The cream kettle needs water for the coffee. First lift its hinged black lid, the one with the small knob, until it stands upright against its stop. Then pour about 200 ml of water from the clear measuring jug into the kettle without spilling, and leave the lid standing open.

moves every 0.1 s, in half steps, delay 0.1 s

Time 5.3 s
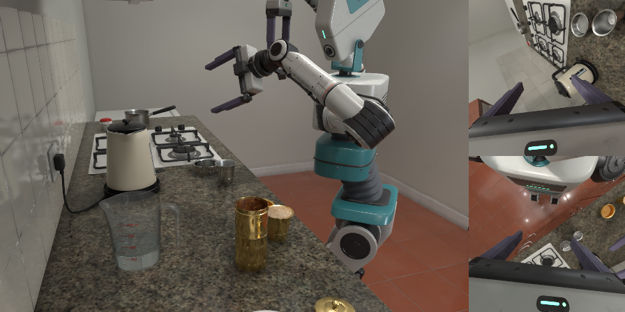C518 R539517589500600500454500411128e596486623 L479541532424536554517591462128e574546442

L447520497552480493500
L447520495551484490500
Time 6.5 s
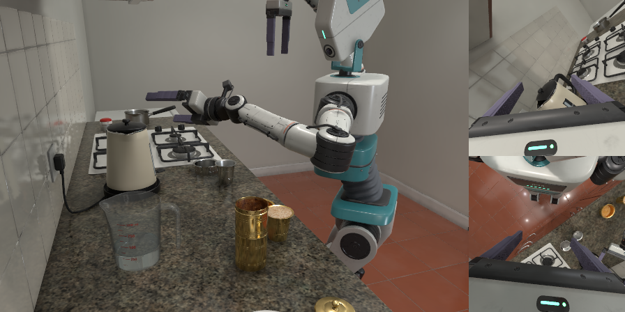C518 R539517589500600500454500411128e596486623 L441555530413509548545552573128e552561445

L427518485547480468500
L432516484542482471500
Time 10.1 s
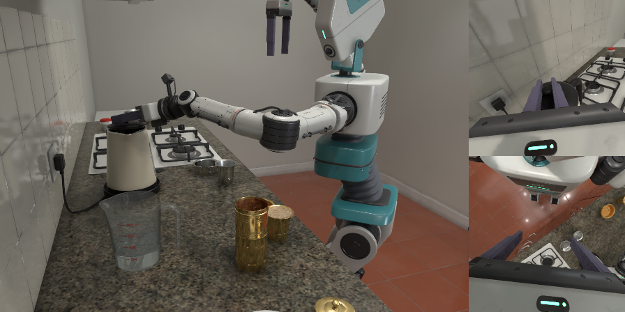C518 R539517589500600500454500411128e596486623 L409563530410525535538509592023e526553457

hold
L499510498491500495500
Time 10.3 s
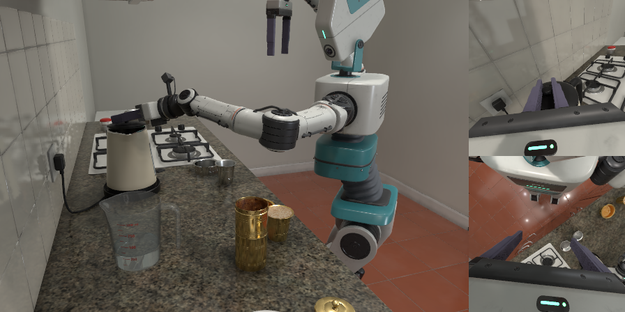C518 R539517589500600500454500411128e596486623 L409562530410526534538509592023e526553457

L498506499485500494500
L498502501479500492500
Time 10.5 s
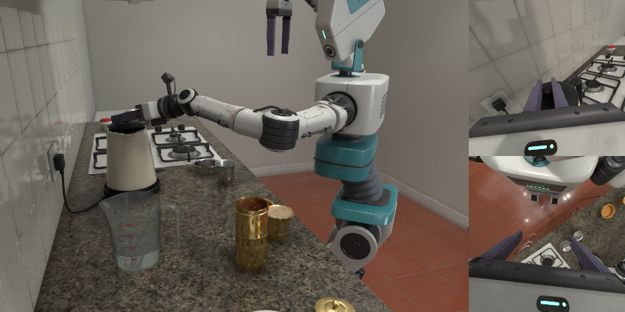C518 R539517589500600500454500411128e596486623 L409562530410527534538512592023e525552458

L497498503474500490500
L496494505468498488500e473468527
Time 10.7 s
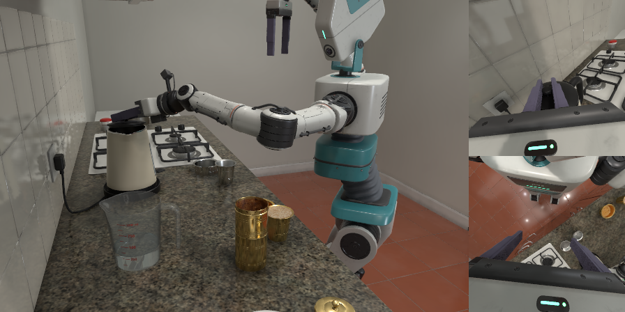C518 R539517589500600500454500411128e596486623 L409561531411532532539518591023e523551460

L496492507464498487500
L495492509462498487500
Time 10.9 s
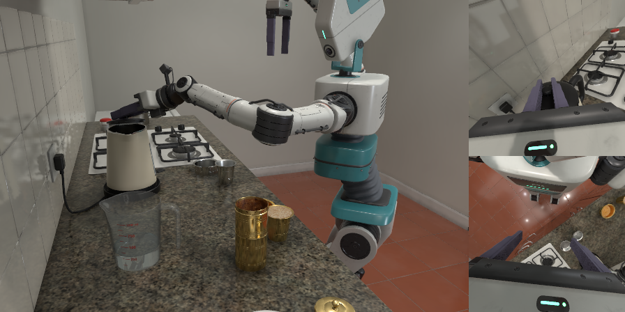C518 R539517589500600500454500411128e595486623 L408560531412539527540527588023e520546463

L495492509464498487500
L495494509464498487500
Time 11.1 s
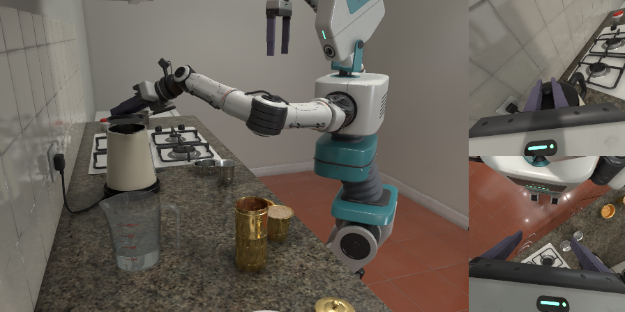C518 R539517589500600500454500411128e595486623 L408558533414547521541537583023e517543468

L495494511464498487500
L495494511464498487500
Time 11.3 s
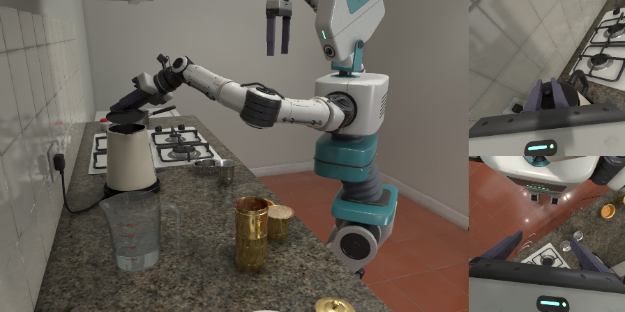C518 R539517589500600500454500411128e595486623 L408557534416553515543546578023e513539473

L495496511464498487500
L495496511464498489500
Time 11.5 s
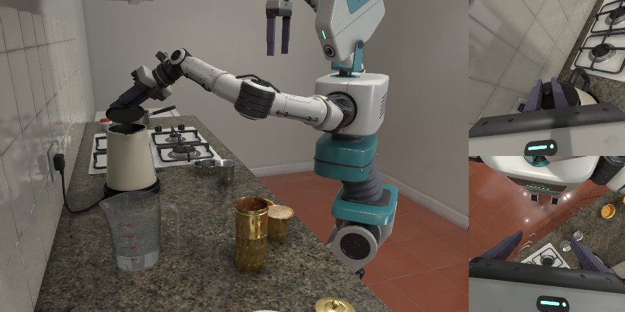C518 R539517589500600500454500411128e595486623 L407556536419558507545554571023e510535479

L495498511464498489500
L494498513464498489500
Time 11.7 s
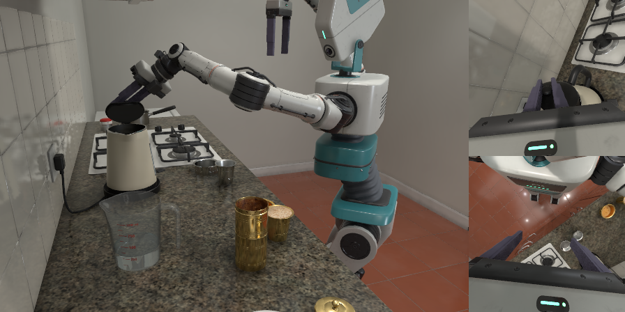C518 R539517589500600500454500411128e596486623 L407556537422562499547561563023e508531486

L494500513464500489500
L494500513464500489500
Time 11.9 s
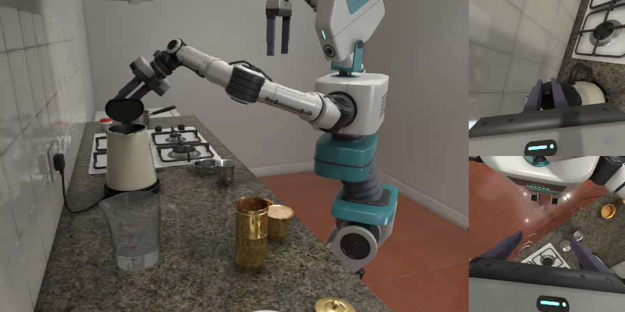C518 R539517589500600500454500411128e596486623 L406555539424565490550567555023e506528493

L495502511464500489500
L495502511467500490500
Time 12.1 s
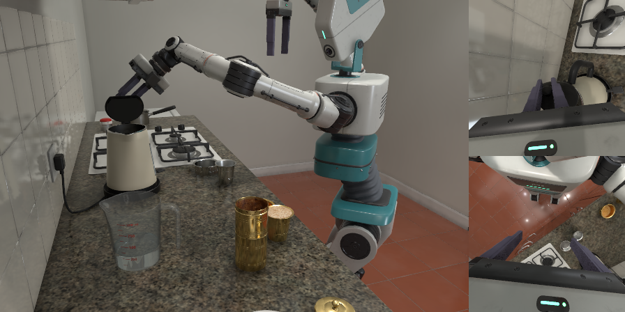C518 R539517589500600500454500411128e596486623 L405555541427566481553572545023e504526501

L495502509471500491500
L496502505477500493500
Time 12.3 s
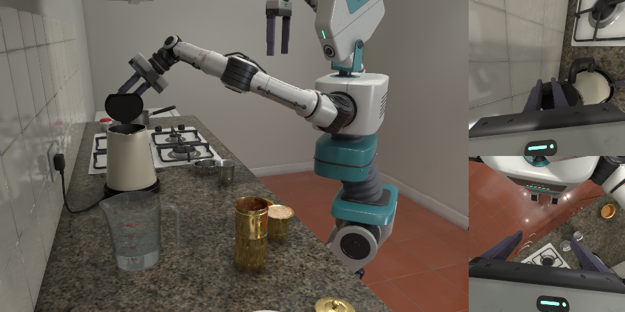C518 R539517589500600500454500411128e596486623 L405555542430566474556574537023e503525508

L497502503483500495500
L499502502488500497500
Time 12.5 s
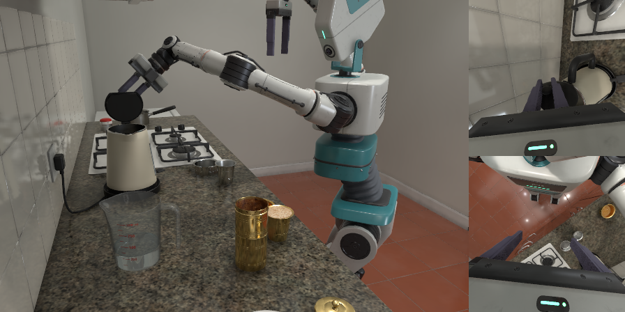C518 R539517589500600500454500411128e596486623 L405555543431566469558575532023e503525512

L500500500492500498500
hold
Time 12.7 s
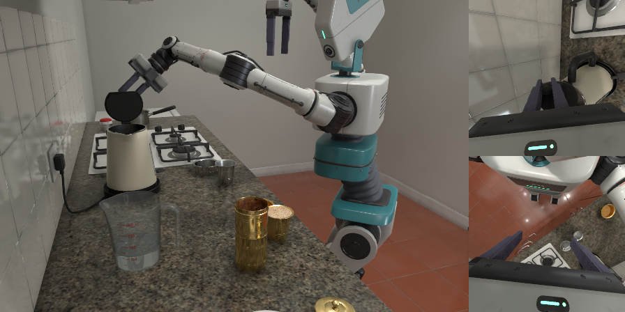C518 R539517589500600500454500411128e595486623 L404555543432565467559576529023e502525514

hold
L501500498498500499523
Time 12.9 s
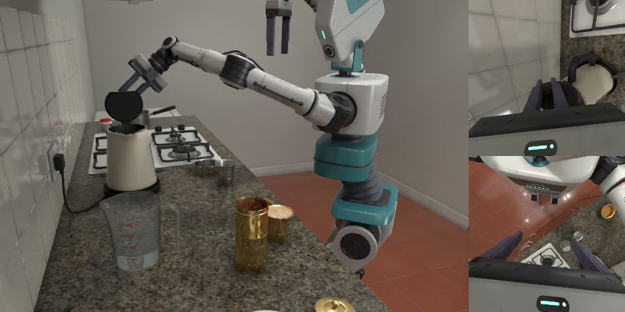C518 R539517589500600500454500411128e595486623 L404555544432565466559576529023e502525514

hold
hold
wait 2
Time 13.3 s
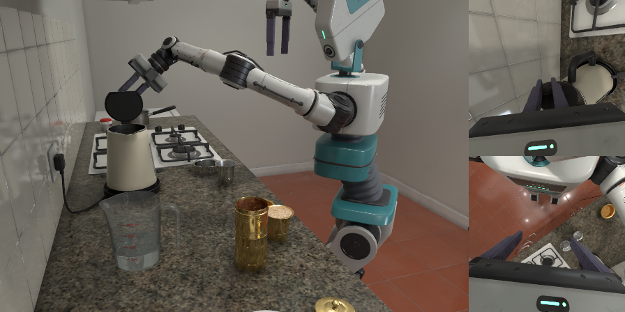C518 R539517589500600500454500411128e595486623 L404555543432565466559576528037e502525514

hold
hold
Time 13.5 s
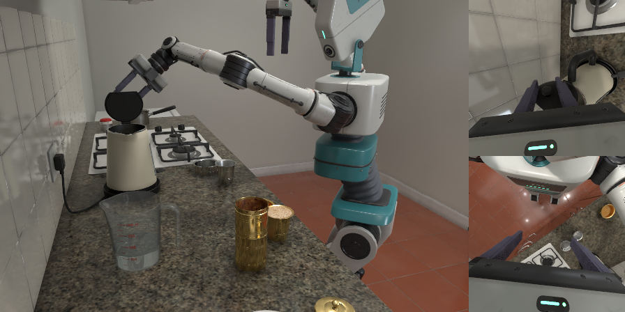C518 R539517589500600500454500411128e595486623 L404555543432565466559576528046e502525514

hold
hold
L499500502
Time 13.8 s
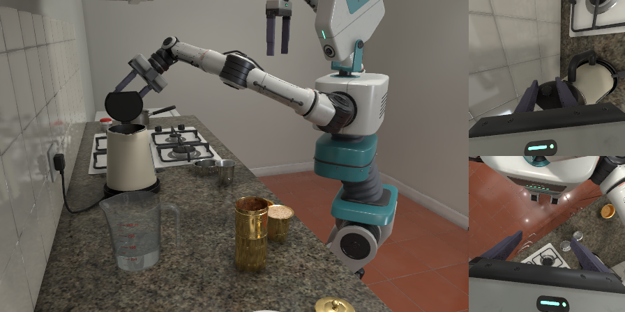C518 R539517589500600500454500411128e595486623 L404555543432565466559576528046e502525514

L499498504
L505494506
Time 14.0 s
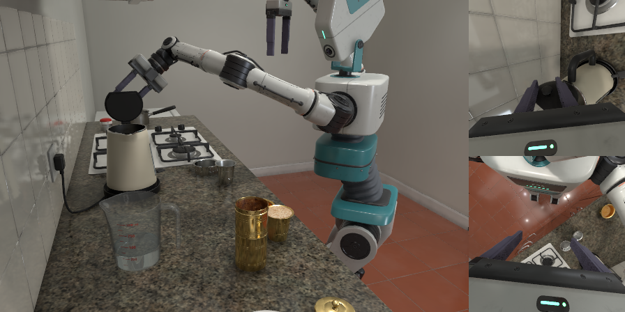C518 R539517589500600500454500411128e595486623 L404555544432565466559576528046e502525515

L512488510
L521480514
